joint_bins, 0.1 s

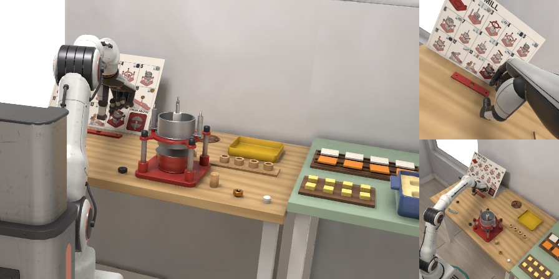R joints -12 25 75 -23 47 13, 797 151 80, 7 10 -99, 99 -11 6, 23, tips 23 34 156, 24 95 156, 9 62 104, -14 57 93, -30 56 83. Torso joints 285. Base. Camera -944 -441 596, 95 13 -30, 16 -98 8

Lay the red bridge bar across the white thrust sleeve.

125 136 122 125 124 136 44 128 128 128 128 127 128 128 128 128 128 128 128 128 128 128 128 128 128 128
